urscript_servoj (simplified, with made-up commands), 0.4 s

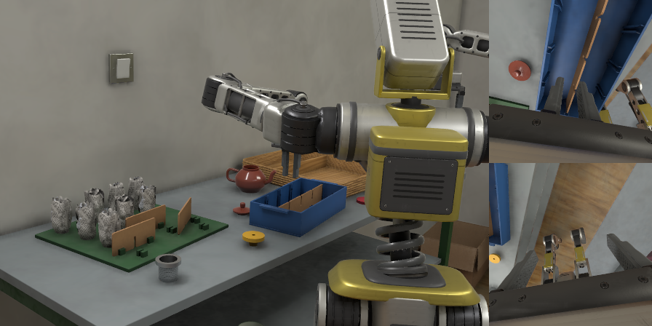R joints 124 36 -95 103 -60 99 -112, 384 -125 339, 0 0 -100, 0 -100 0, 110. L joints 101 47 -107 92 -83 81 19, 483 240 137, 0 0 -100, -42 -91 1, 22. Torso joints 381. Base. Camera -1279 243 619, 96 7 -25, 8 -100 4
right: servoj([2.1674, 0.6261, -1.6618, 1.7897, -1.0416, 1.7193, -1.9604])
right: rq_move(0)
left: servoj([1.7552, 0.8130, -1.8611, 1.6119, -1.4427, 1.4104, 0.3400])
left: rq_move(204)
set_torso([0.381])
set_base([0.000, 0.000, 0.0000])

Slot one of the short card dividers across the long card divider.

left: servoj([1.7967, 1.1068, -1.8690, 1.7432, -1.4831, 1.4660, 0.3081])
set_base([0.000, 0.000, 0.0002])
